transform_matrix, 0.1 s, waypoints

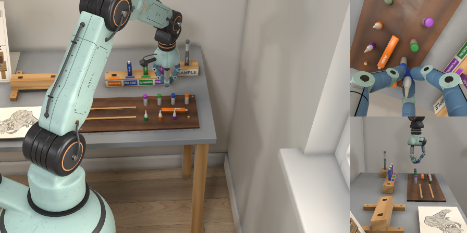R 514 -59 916, 0 0 -100, 90 43 0, 9, tips 0 -13 146, 10 6 145, -10 6 146. Base. Camera -658 -606 2015, 65 29 -70, 41 -91 1
matrix: -0.433 0.901 -0.004 0.514 0.901 0.433 0.004 -0.059 0.006 -0.002 -1.000 0.916; gripper: 0.009; thumb: 0.000 -0.013 0.146; index: 0.010 0.006 0.145; middle: -0.010 0.006 0.146
base: 0.000 0.000 0.000

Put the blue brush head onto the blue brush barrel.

matrix: -0.974 0.225 0.001 0.530 0.225 0.974 0.003 -0.009 -0.001 0.003 -1.000 0.924; gripper: 0.000; thumb: 0.000 -0.001 0.139; index: -0.002 -0.003 0.138; middle: 0.003 -0.003 0.137
